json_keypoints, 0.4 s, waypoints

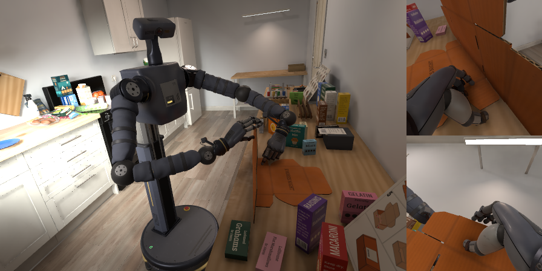R 539 -19 1050, 54 78 -30, 25 19 95, 50, tips 16 23 126, 21 84 127, 4 91 125, -13 94 122, -28 95 107. L 550 84 875, -43 -13 -89, -21 98 -4, 42, tips 18 -8 124, 15 -87 125, 6 -43 74, -10 -40 66, -21 -39 60. Base. Camera 842 -834 1401, -52 77 -38, 85 52 -10
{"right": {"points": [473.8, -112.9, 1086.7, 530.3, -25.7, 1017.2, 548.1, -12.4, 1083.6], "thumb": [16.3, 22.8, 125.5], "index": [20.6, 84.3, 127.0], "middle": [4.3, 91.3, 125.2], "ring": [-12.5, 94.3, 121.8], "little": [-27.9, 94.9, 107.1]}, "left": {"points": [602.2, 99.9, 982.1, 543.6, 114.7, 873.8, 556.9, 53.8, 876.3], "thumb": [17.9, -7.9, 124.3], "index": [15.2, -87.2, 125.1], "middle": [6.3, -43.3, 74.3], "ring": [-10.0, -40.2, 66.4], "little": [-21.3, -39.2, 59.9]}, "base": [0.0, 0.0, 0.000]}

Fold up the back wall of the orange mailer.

{"right": {"points": [448.9, -123.5, 1107.0, 494.1, -40.4, 1024.8, 521.9, -23.2, 1089.1], "thumb": [14.8, 19.2, 124.2], "index": [21.0, 78.3, 125.6], "middle": [4.3, 82.0, 125.5], "ring": [-12.5, 82.4, 121.8], "little": [-27.7, 84.2, 109.5]}, "left": {"points": [600.5, 101.0, 971.0, 542.8, 110.0, 863.7, 552.4, 65.6, 864.5], "thumb": [16.8, -12.7, 124.3], "index": [14.2, -75.2, 125.1], "middle": [6.2, -43.4, 73.9], "ring": [-10.0, -40.4, 66.4], "little": [-21.0, -39.1, 60.4]}}
